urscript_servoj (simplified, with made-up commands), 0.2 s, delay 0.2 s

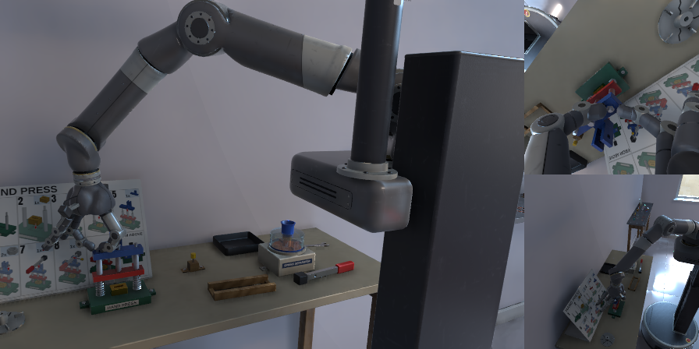R joints -56 66 -8 69 -13 56 -13, 494 505 147, 5 -10 -99, 66 75 -4, 15, tips 0 -20 158, 30 122 159, 0 19 161, -30 124 158. Torso joints 979. Base. Camera -539 572 558, 88 -44 -20, -43 -90 5
servoj([-0.9771, 1.1481, -0.1322, 1.2015, -0.2282, 0.9847, -0.2209])
rq_move(229)
set_thumb([0.000, -0.020, 0.158])
set_index([0.030, 0.122, 0.159])
set_middle([0.000, 0.019, 0.161])
set_ring([-0.030, 0.124, 0.158])
set_torso([0.979])
set_base([0.000, 0.000, 0.0000])

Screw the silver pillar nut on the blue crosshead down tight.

servoj([-0.9745, 1.1479, -0.1326, 1.2029, -0.2276, 0.9833, -0.2216])
rq_move(230)
set_index([0.030, 0.124, 0.157])
set_middle([0.000, 0.018, 0.160])
set_ring([-0.030, 0.124, 0.157])
set_base([0.000, 0.000, 0.0002])
